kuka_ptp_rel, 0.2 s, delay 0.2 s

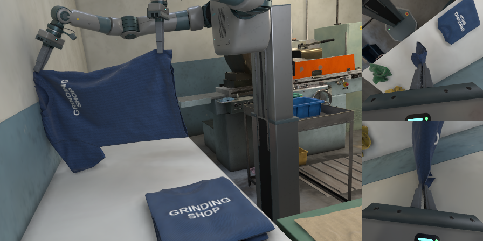R joints 87 13 -69 49 -123 74 -122, 930 -142 1286, 54 2 -84, 34 91 24, 7. L joints 97 30 -77 134 101 -99 78, 421 104 1304, 10 0 -100, 44 90 4, 4. Torso joints 939. Base. Camera 622 1248 1287, -21 -95 -23, -96 24 -11

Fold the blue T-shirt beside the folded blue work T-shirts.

R: PTP_REL {A1 -0.79, A2 -2.34, A3 -0.40, A4 -1.49, A5 3.75, A6 2.48, A7 -5.39}
R: GRIP(8.0)
L: PTP_REL {A1 0.12, A2 -2.98, A3 -1.07, A4 1.51, A5 1.58, A6 1.80, A7 9.06}
L: GRIP(3.5)
SET_base({forward -0.1, left 0.4, turn_left 0.07})
